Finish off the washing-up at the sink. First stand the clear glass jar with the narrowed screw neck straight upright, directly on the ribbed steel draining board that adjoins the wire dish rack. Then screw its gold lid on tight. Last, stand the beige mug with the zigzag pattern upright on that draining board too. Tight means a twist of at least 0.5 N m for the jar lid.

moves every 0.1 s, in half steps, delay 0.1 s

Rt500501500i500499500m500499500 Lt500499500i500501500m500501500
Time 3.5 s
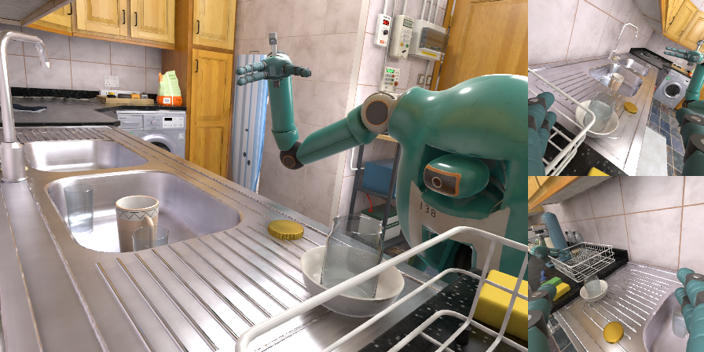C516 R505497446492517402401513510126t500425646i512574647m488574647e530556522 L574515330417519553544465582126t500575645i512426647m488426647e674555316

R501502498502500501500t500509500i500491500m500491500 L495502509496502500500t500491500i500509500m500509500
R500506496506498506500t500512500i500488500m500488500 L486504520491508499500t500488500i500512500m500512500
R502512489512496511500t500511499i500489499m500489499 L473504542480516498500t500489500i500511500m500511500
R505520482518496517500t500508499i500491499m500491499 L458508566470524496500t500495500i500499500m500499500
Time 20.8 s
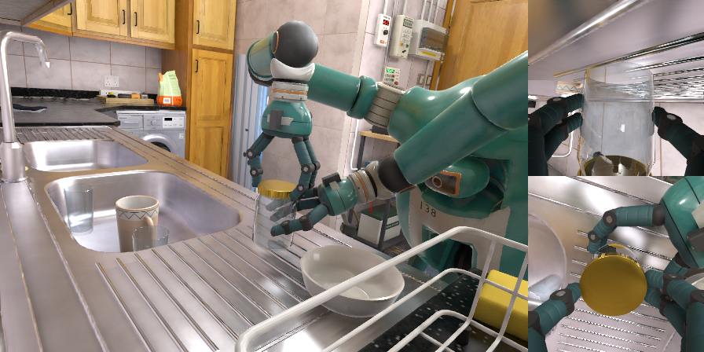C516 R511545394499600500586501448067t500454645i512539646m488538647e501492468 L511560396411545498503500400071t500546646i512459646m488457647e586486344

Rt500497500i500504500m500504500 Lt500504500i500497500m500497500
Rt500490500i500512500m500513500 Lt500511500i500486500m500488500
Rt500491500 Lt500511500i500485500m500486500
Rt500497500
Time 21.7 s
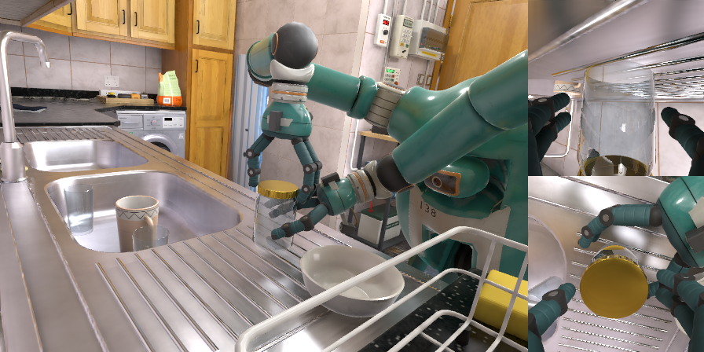C516 R511546394499600500585501447088t500447646i512551646m488552647e501492468 L511560396411545496504500400099t500559646i512442647m488442647e586486345

hold
R503484499
R499466502500498500500t500497500i500504500m500504500
R486442508502488504500t500490500i500512500m500512500 L506496501
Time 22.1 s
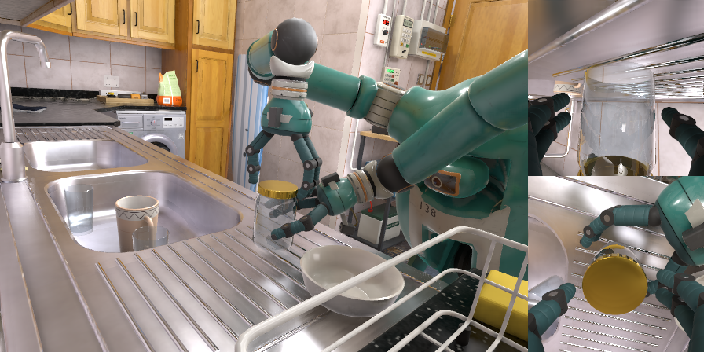C516 R511543394499600500585501447088t500447646i512552646m488552647e501491468 L511561396411545496504500400100t500559646i512442647m488442647e586486345

R469426517507476508500t500488500i500514500m500513500 L515492502
R447434532512456516500t500490500i500510500e508466514 L530484501e505494499
R425456547517438523500e507474525 L543480502e512474495
R413476551522430526500e504486530 L555470504e517464494
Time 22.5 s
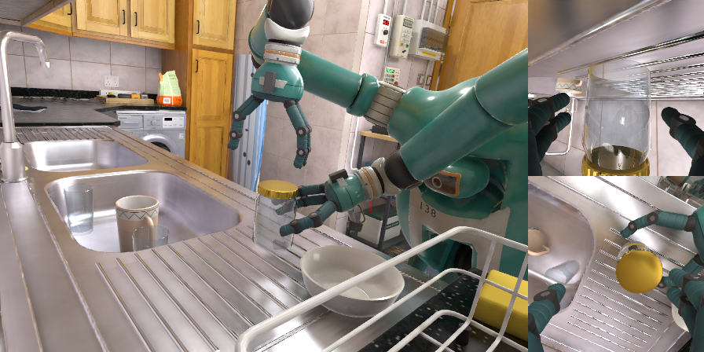C516 R502530400490599505595511470114t500434646i512566647m488565647e503485469 L516558396411544496504500400100t500559646i512442647m488442647e587485344

R410488552525430524500m500501500e506482534 L561456503e523460488
R410510552531430522500e504490530 L558448503
R411526550534432522500e500504532 L547438502
R417548549536438518500e497516533 L533442503
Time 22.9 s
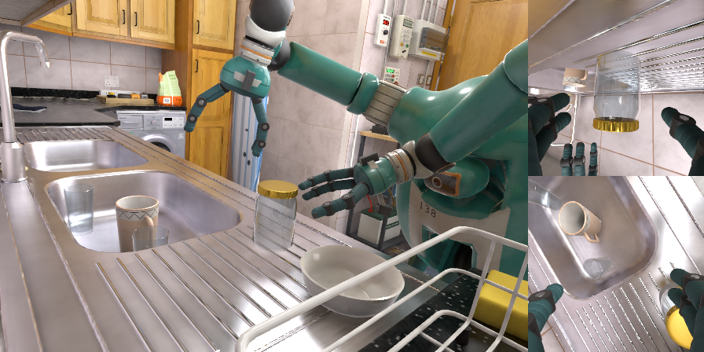C516 R482529411468594514593528525116t500433646i512566647m488566647e504482477 L528548396410544497504500400100t500559646i512442647m488442647e592476342

R421562545537442516500 L524452502
R426572541535446515500 L516466500
R431576539536452514500 L507478500
R437582538537458512500 L503490499
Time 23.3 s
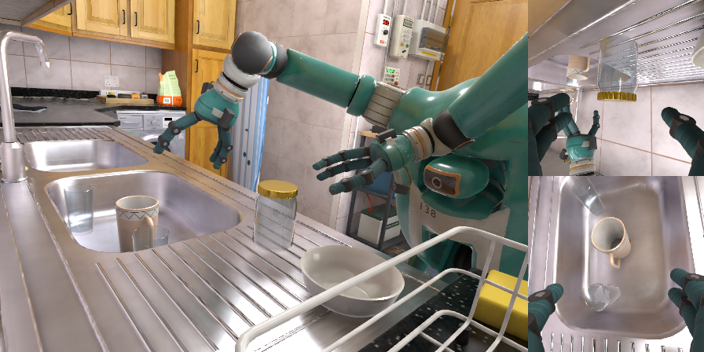C516 R464542421451585520570525567116t500433646i512566647m488566647e503487483 L533539396411545496504500400100t500559646i512442647m488442647e598467341

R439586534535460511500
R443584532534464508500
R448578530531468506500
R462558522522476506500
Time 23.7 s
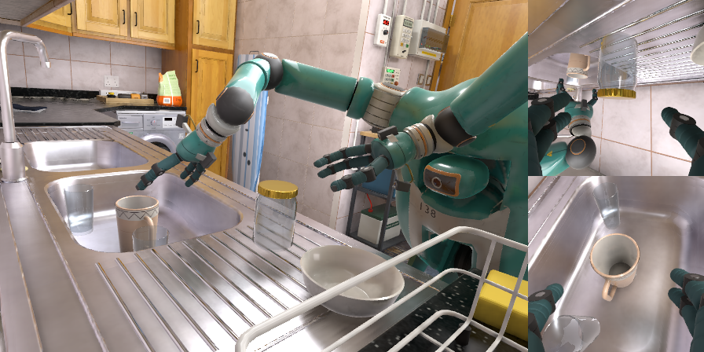C516 R451560429439575526546507589116t500433646i512566647m488566647e501494484 L533538396411545496504500400100t500559646i512442647m488442647e599466341

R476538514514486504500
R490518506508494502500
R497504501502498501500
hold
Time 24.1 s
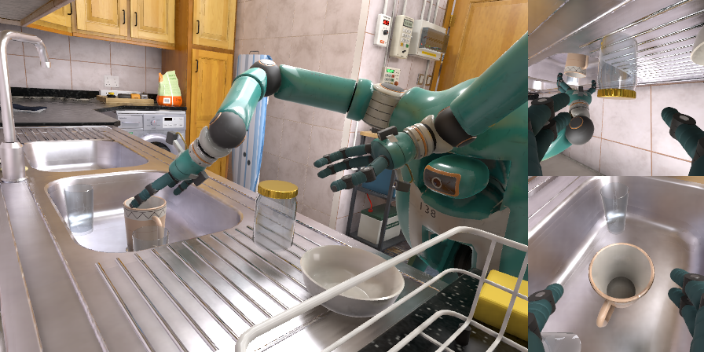C516 R446568431434571527537499593116t500433646i512566647m488566647e501498484 L533538396411545496504500400100t500559646i512442647m488442647e599466341

hold
R500500500
hold
R504496500
R514488496
R531490499
